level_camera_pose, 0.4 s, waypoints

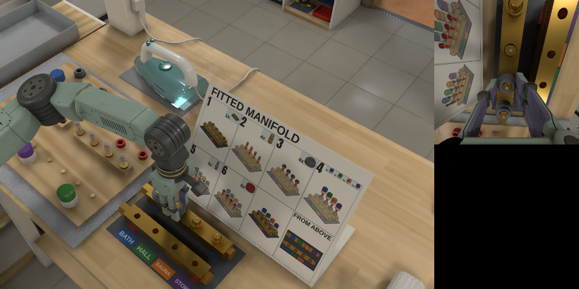R -107 918 593, 0 100 0, -58 0 -81, 34. Base. Camera 981, -1 76 65, 100 1 0
R473729398500600500442500419034 B500500500

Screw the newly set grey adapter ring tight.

R474730398500600500400500490024
